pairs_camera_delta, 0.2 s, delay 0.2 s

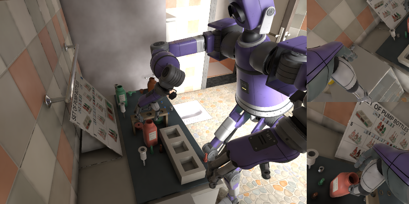R -22 70 799, 5 82 57, -100 0 8, 46, tips 15 16 124, 24 77 125, 6 77 125, -10 40 66. L 187 159 408, 5 82 57, 100 0 -9, 96, tips 15 12 123, 21 -106 124, 4 -106 125, -13 -107 122. Base. Camera 1497, -5 -82 -57

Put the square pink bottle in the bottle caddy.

R: position x=+1 y=+17 z=+12 rotation rx=-0.1 ry=-0.1 rz=+0.0 grip=+1 thumb thumb_x=+0 thumb_y=+0 thumb_z=+0 index index_x=+0 index_y=+0 index_z=+0 middle middle_x=+0 middle_y=+0 middle_z=+0 ring ring_x=+0 ring_y=-1 ring_z=-1 | L: position x=+0 y=+0 z=+0 | base forward=+0 left=+0 turn_left=+0.0
